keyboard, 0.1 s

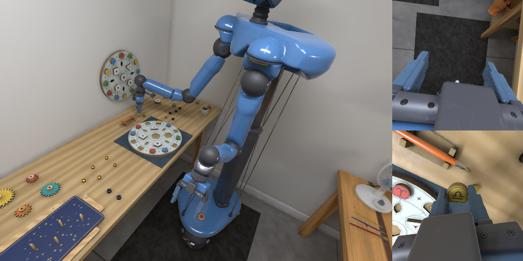R -284 793 1197, -6 100 4, -19 -5 98, 34. L 63 693 419, -28 85 -44, -84 0 55, 94. Base. Camera 880, 9 61 79, 99 -15 0

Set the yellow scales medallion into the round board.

R> d16 s16 q9 l1 x12
